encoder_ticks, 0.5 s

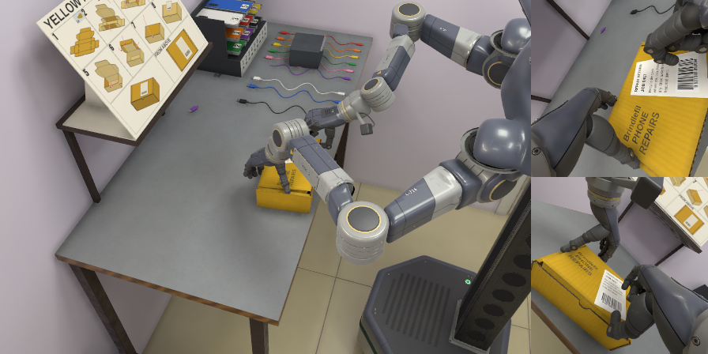R joints 14 91 -99 102 36 -64 80, 507 77 103, 26 10 -96, 87 41 28, 26, tips 16 18 107, 16 75 108, 6 44 75, -10 41 66, -22 39 59. L joints 49 87 -90 86 79 -63 16, 560 210 71, -14 6 -99, -91 38 15, 96, tips 15 13 123, 21 -100 125, 4 -106 125, -12 -107 122, -28 -103 103. Torso joints 539. Base. Camera 184 1000 1005, 31 -62 -73, -90 -43 -2
2205,3085,920,3204,2455,1325,2961,26,16,18,107,16,75,108,6,44,75,-10,41,66,-22,39,59,2608,3038,1026,3027,2949,1335,2232,96,15,13,123,21,-100,125,4,-106,125,-12,-107,122,-28,-103,103,539,0,0,2048

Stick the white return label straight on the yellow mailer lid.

2175,3121,946,3069,2748,1350,2743,26,16,18,107,16,75,108,6,44,75,-10,41,65,-21,39,59,2617,3029,1021,3039,2940,1349,2231,86,17,-3,127,23,-90,128,4,-107,125,-12,-106,122,-28,-105,103,536,0,0,2048
